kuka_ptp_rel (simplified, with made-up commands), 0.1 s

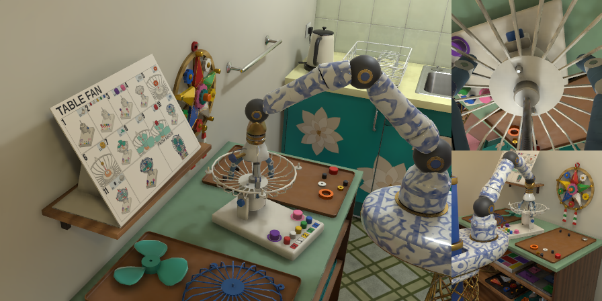R joints -12 39 5 83 -4 58 78, 573 142 152, 0 0 -100, 51 -86 0, 137, tips 0 -76 146, 66 38 146, -66 38 146. Torso joints 543. Base. Camera 114 1444 1007, 35 -81 -47, -91 -41 2

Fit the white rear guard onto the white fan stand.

GRIP(142.1)
SET_thumb({thumb_x 0.0, thumb_y 1.6, thumb_z -0.1})
SET_index({index_x -2.8, index_y -1.2, index_z 0.9})
SET_middle({middle_x 2.6, middle_y -0.9, middle_z 1.3})
